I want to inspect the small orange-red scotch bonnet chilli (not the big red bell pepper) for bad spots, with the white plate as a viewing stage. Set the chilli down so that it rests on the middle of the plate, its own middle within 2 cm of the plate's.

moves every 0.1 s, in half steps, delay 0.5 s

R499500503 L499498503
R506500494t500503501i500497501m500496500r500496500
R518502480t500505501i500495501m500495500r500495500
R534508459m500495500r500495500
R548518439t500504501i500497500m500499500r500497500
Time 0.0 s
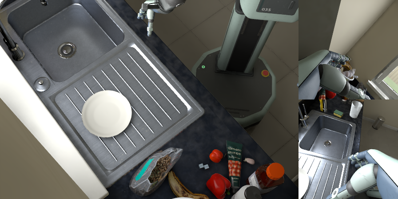C567 R496787436471587460468531590081t513490603i518589604m503590605r489590602e580731474 L621793373401490495494505600080t513510603i518411604m503411605r489410602e714766433

R556528430499494503500t500509501i500496501m500498500r500498500
R555534431497482506500t500501500i500499500
R550534438494474510500t500504501i500497501m500498500
R546534448493468511500t500497499i500501499e509500504
R539534456494466513500e496496509
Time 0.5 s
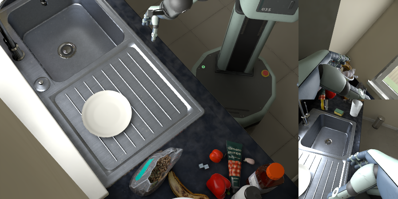C567 R501788430471587460468531590077t513494604i518584605m503585605r490585602e581731473 L621793373401490495494505600080t513510603i518411604m503411605r489410602e714766433

R534534459495466512500e490496506
R531532461495466512500i500501500e486496504
R529532462494466513500t500499500e481494499
R526532466494466513500e477496497
R526532466495466515500e473498493
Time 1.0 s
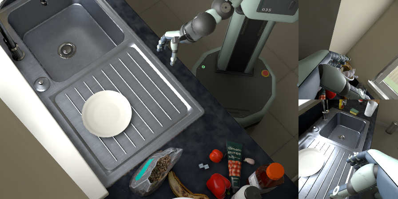C567 R515797412474583451448530580071t513498605i518581606m503583605r490583602e585733471 L621793373401490495494505600080t513510603i518411604m503411605r489410602e714766433

R526532469495466515500e479502487
R524532470494466513500e478502483
R524530470495466512500e481504479
R524530470496466514500
R522532471494466513500
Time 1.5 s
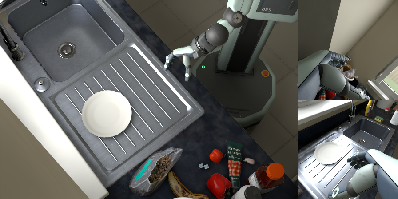C567 R525807400482577439420524554074t513496604i518583605m503583605r490583602e580731472 L621793373401490495494505600080t513510603i518411604m503411605r489410602e714766433

R522532471494466513500
R522532471494466513500
R522532471494466513500e481516463
R521532472495466515500e470518460
R521534472495466515500
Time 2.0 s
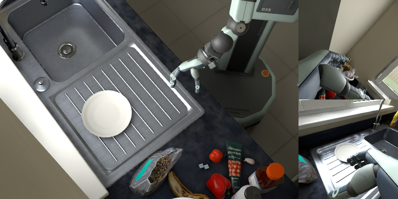C567 R532816390494572431404515524074t513496604i518583605m503583605r490583602e577733467 L621793373401490495494505600080t513510603i518411604m503411605r489410602e714766433

R520536470494466513500
R521534472495466512500
R522536471495466512500
R521536469494466513500
R521540469494466513500
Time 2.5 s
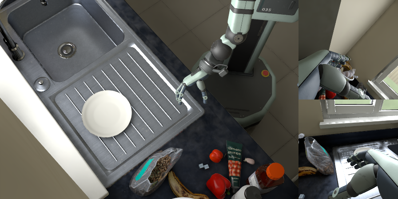C567 R538824382506569428400504495074t513496604i518583605m503583605r490583602e574736460 L621793373401490495494505600080t513510603i518411604m503411605r489410602e714766433

R521540469494466513500
R522544466495466515500
R522546466495466515500
R524550465494466513500
R525556464494466513500
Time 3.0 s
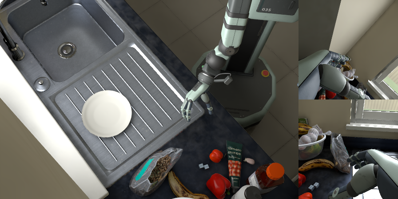C567 R545834373522567429407491463074t513496604i518583605m503583605r490583602e570743449 L621793373401490495494505600080t513510603i518411604m503411605r489410602e714766433

R523554468495472512500
R517544478498478508500
R510526489498486504500
R503508498
R501500502500500500500
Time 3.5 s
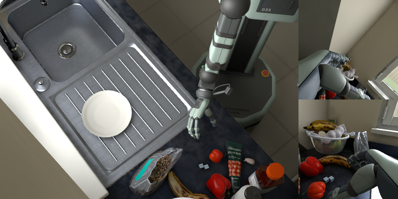C567 R552849363536568436428476435074t513496604i518583605m503583605r490583602e565759435 L621793373401490495494505600080t513510603i518411604m503411605r489410602e714766434

hold
hold
hold
hold
hold
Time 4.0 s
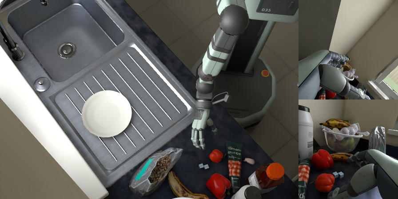C567 R555856359540568439436472428074t513496604i518583605m503583605r490583602e566767430 L621793373401490495494505600080t513510603i518411604m503411605r489410602e714766434

R498498504
hold
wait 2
R505506497
R511516491t500502500i500498500m500498500r500498500
R517528481t500504501m500499500e505530485
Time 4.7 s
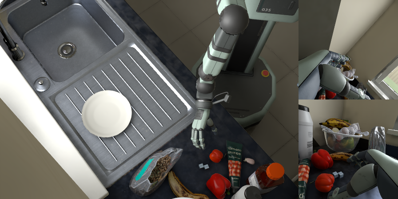C567 R555856359540568439436473428074t513496604i518583605m503583605r490583602e566766430 L621793373401490495494505600080t513510603i518411604m503411605r489410602e714766434

R522536473t500508501i500496501m500498500r500496500
R523538472t500502500i500498500m500497500r500498500
R521536472m500499500r500495500
R516530477t500504500i500497500m500498500r500495500
R511520487t500500499i500499500m500497500r500498500
R504508495t500504500i500496500m500494500r500496500
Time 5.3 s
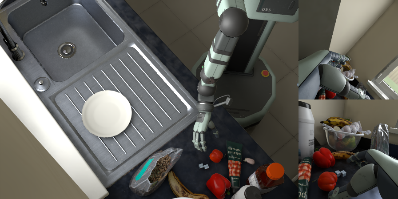C567 R557859357540568439436473428071t513498605i518581605m503582605r490582602e566770429 L621793373401490495494505600080t513510603i518411604m503411605r489410602e714766434

Rt500505500i500494500m500491500r500494500
Rt500509500i500491500m500490500r500490500
Rt500510500i500490500m500489500r500489500
Rt500510500i500490500m500489500r500489500
Rt500502500i500489500m500494500r500495500
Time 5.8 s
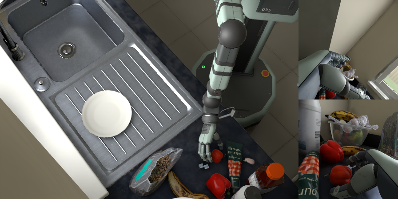C567 R562868349540568439436473428063t513503605i518577606m503579605r490576602e566779425 L621793373401490495494505600080t513510603i518411604m503411605r489410602e714766433

Ri500500499m500499499r500498500
Rt500507499i500500499
R499498503t500511499i500500499m500500499
R499484505t500509499i500498500m500498500
R493466511t500508499i500494500m500494500r500498500
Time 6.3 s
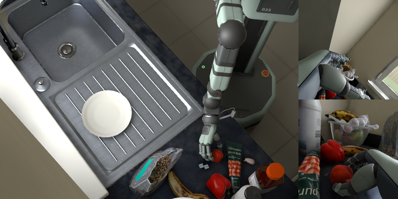C567 R563869349540568439436473428042t513511605i518565606m503566606r490562602e566780425 L621793373401490495494505600080t513510603i518411604m503411605r489410602e714766433

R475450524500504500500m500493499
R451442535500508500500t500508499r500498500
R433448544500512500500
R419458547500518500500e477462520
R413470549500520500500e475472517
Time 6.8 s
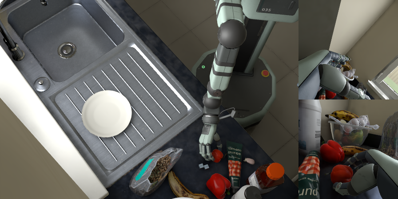C567 R562867350540568439436473428041t513513605i518566605m503568605r490561602e566776426 L621793373401490495494505600080t513510603i518411604m503411605r489410602e714766433

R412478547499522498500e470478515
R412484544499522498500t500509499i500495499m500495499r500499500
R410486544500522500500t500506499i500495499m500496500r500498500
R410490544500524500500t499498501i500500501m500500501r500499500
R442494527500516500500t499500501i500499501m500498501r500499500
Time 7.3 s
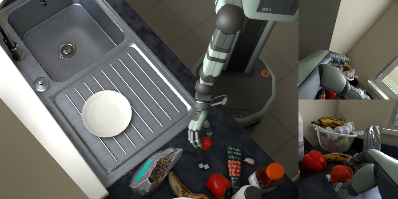C567 R546854360532569435428473436040t513512605i518564606m503566605r490559602e561764432 L621793373401490495494505600080t513510603i518411604m503411605r489410602e714766433

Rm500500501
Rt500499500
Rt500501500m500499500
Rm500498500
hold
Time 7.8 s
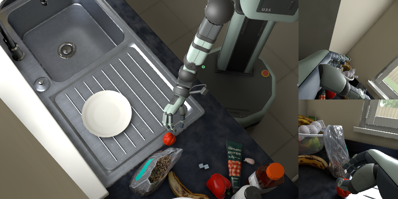C567 R524850370520568430417473451023t513522603i518557605m503559605r490558602e553760436 L621793373401490495494505600080t513510603i518411604m503411605r489410602e714766433

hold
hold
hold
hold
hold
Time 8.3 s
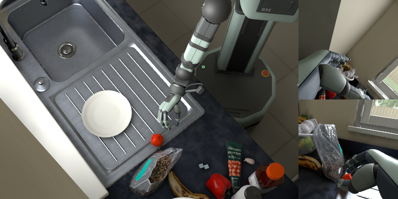C567 R521850371518568429416473452023t512522604i518557606m503558605r490557602e551760436 L621793373401490495494505600080t513510603i518411604m503411605r489410602e714766433

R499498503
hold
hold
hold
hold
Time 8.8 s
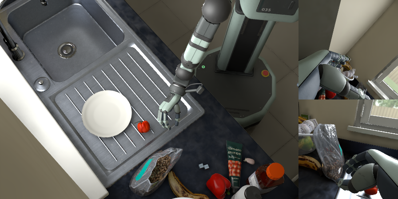C567 R521850371518568429416473452022t513522604i518557606m503557605r490557602e551760436 L621793373401490495494505600080t513510603i518411604m503411605r489410602e714766433

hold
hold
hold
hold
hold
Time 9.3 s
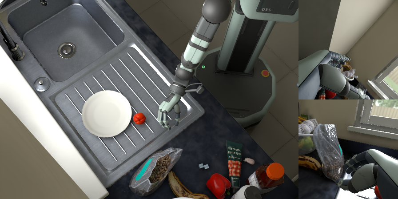C567 R521850371518568429416473452022t513522604i518557606m503557605r490557602e551760436 L621793373401490495494505600080t513510603i518411604m503411605r489410602e714766433

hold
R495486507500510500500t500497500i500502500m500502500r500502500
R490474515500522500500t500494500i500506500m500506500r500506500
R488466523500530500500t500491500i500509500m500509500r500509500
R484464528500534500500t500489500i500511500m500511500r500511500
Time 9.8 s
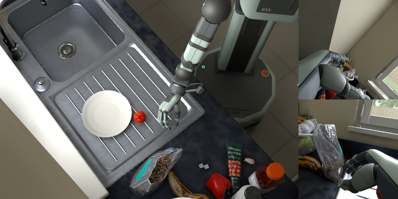C567 R521850371518568429416473452022t513522604i518557606m503557605r490557602e551760436 L621793373401490495494505600080t513510603i518411604m503411605r489410602e714766433

R479466531500534500500t500489500i500511500m500511500r500511500
R476472535500536500500t500488500i500511500m500511500r500511500
R476480537500536500500t500488500i500511500m500511500r500511500
R475486540500536500500t500489500i500510500m500510500r500510500
R472496539500536500500
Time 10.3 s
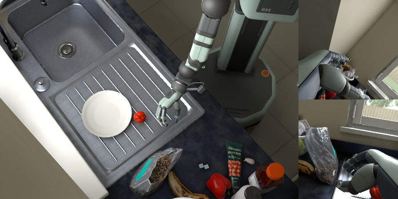C567 R519846373508569428411473464032t512517604i518562606m503562606r490562602e551756439 L621793373401490495494505600080t513510603i518411604m503411605r489410602e714766433

R472504539502536499500
R473514537502534499500
R474522534501536502500
R474528527501536502500
R477534520500534500500
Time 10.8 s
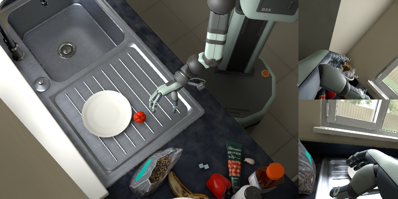C567 R512839383482569430404474498070t512498605i518581606m503580606r490581602e556754439 L621793373401490495494505600080t513510603i518411604m503411605r489410602e714766433

R479540515500534500500
R482542508500534500500
R485540502500532500500
R490532499500526500500
R495518499502514499500
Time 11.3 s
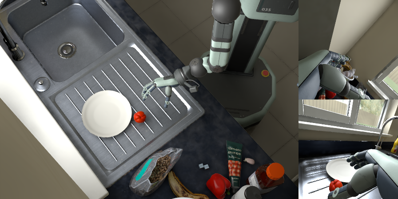C567 R504844392462570439407473527074t512496604i518583606m503582606r490583602e559760435 L621793373401490495494505600080t513510603i518411604m503411605r489410602e714766433

hold
R498498504500500500500
hold
R499500503
hold
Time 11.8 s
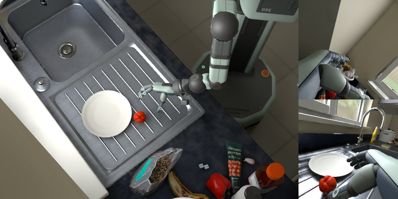C567 R499855393445570454420473554074t512496605i518583606m503582606r490583602e559774427 L621793373401490495494505600080t513510603i518411604m503411605r489410602e714766434

hold
hold
hold
R496508498500502500500
R490520492498504501500t500502500m500499500r500499500
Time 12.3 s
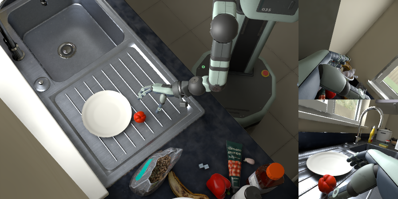C567 R499855393445570454420473554074t512496605i518583606m503582606r490583602e559775427 L621793373401490495494505600080t513510603i518411604m503411605r489410602e714766434

R485532486498506501500m500500499
R480540482500506500500t500507501i500497500m500499500r500496500
R476544479500506500500t500502500i500498500m500498500r500498500
R474540480498508501500t500504500i500496500m500495500r500496500
R478530485t500505500i500494500m500492500r500494500
R484522493500504500500t500508500i500491500m500490500r500490500
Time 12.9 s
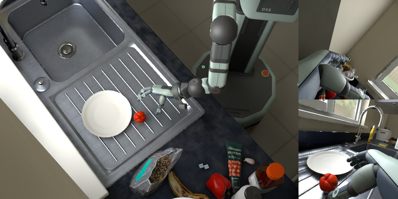C567 R498857392444570455421473555073t512496605i518583606m503582606r490583602e559777426 L621793373401490495494505600080t513510603i518411604m503411605r489410602e714766434

R492510498t500510500i500490500m500489500r500489500
Rt500509500i500491500m500489500r500489500
Rt500509500i500491500m500489500r500489500
Rt500505500i500490500
Rt500500499i500499499m500500499r500497500
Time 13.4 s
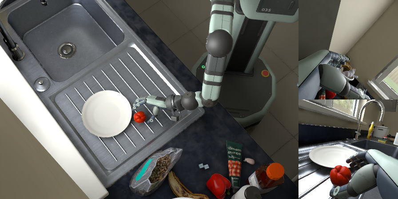C567 R492869386441569458425473561060t512503605i518576606m503575605r490576602e557793423 L621793373401490495494505600080t513510603i518411604m503411605r489410602e714766434

Rt500506499i500499499m500500499
Rt501510499i500499499
Rt501509499i500497499
Rt500509499i499494499m501495499r500498500
Ri499493499
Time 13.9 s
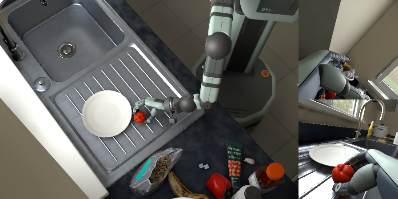C567 R491870386441569459426473561041t513510605i518565606m503564606r490560602e557794423 L621793373401490495494505600080t513510603i518411604m503411605r489410602e714766434

hold
R499496503
hold
hold
hold
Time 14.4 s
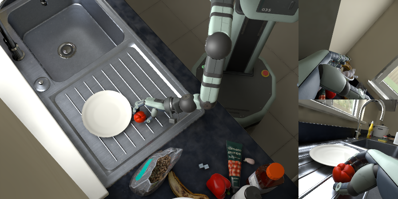C567 R491870386441569459426473561040t513512604i518566605m503565605r490560602e557794423 L621793373401490495494505600080t513510603i518411604m503411605r489410602e714766434

R498482504
R493464504
R476444507500496500500
R452432509498492501500
R425442511498490501500
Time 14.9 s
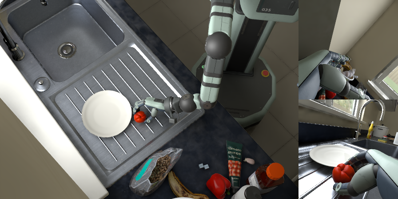C567 R491869386441569459426473561040t513512604i517565605m504564605r490559602e557794423 L621793373401490495494505600080t513510603i518411604m503411605r489410602e714766434

R408464512498488501500
R399490513500488500500
R399512513500488500500
R417534512498490501500
R441548509498492501500
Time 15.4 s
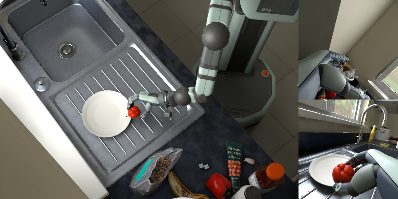C567 R484857387442569456423473558040t513512604i517565605m504564605r490559602e553783425 L621793373401490495494505600080t513510603i518411604m503411605r489410602e714766434

R466546506
R486534504498498501500e499542494
R498518504
hold
hold
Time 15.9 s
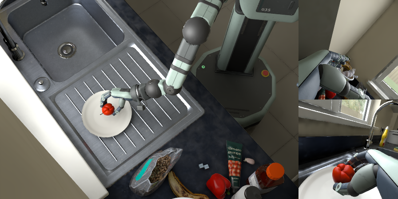C567 R458861389447568450418473550040t513512604i517565605m504564605r490559602e536786430 L621793373401490495494505600080t513510603i518411604m503411605r489410602e714766434

hold
hold
R505500501
R509504504
R510506506
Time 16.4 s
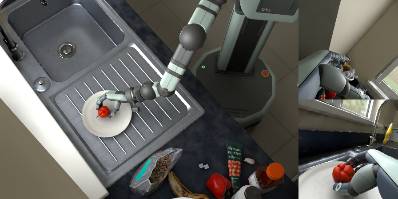C567 R456866390447568449417473549040t513512604i517565605m504564605r490559602e536791430 L621793373401490495494505600080t513510603i518411604m503411605r489410602e714766434

R509506504
R506508503
R504510502
R501508502
R501498502
hold
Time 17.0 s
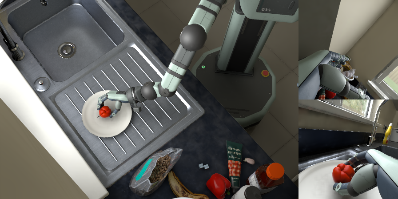C567 R457867390447568449417473549040t513512604i517565605m504564605r490559602e537792429 L621793373401490495494505600080t513510603i518411604m503411605r489410602e714766433

hold
Ri501495500m499496499
hold
hold
Rt500506500i500496500m500497500
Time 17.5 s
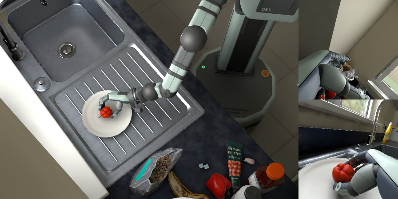C567 R458868390447568449417473549040t513512604i517565605m504564605r490559602e537793429 L621793373401490495494505600080t513510603i518411604m503411605r489410602e714766433

Rt500502500i500499500m500499500
Rt500499500i499500500m501500500
R501498502i499501500m500501500r500501500
Rt500499500i500501500m500501500r500502500
Ri500501500m500502500
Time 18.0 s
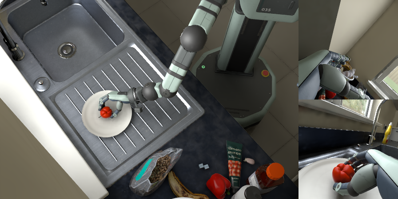C567 R458868390447568449417473549042t513511605i518566606m503565605r490559602e537793429 L621793373401490495494505600080t513510603i518411604m503411605r489410602e714766433

Rt500497500i500504500m500504500r500504500
Rt500494500i500507500m500507500r500509500
Rm500507500r500512500
Rr500511500
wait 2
R503496505t500498500i499502500m500502500r500503500
R508488509t500495500i499506500m500506500r500506500
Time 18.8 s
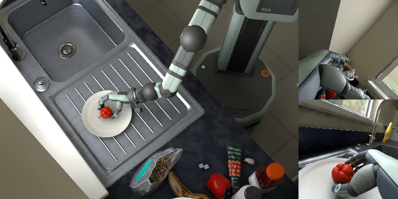C567 R458868390447568449417473549052t513506605i518572606m503571605r490566602e537793429 L621793373401490495494505600080t513510603i518411604m503411605r489410602e714766434

R516476516t500492500i500508500m500508500r500508500
R526460529
R536446537
R543438542
R545434545
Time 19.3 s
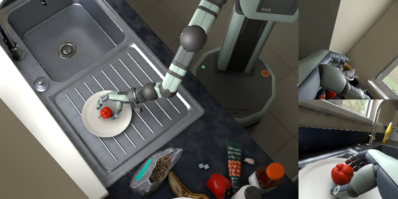C567 R458868390447568449417473549059t513503605i518575606m503575605r490576603e537791429 L621793373401490495494505600080t513510603i518411604m503411605r489410602e714766434

R542436545
R536444537
R528460528
R517476518
R508488509
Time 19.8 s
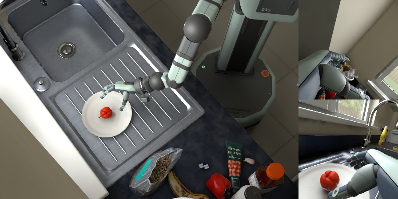C567 R467855399447568448417473549074t513496605i518582606m503582605r490583603e540773433 L621793373401490495494505600080t513510603i518411604m503411605r489410602e714766434

R502496503
hold
hold
hold
hold
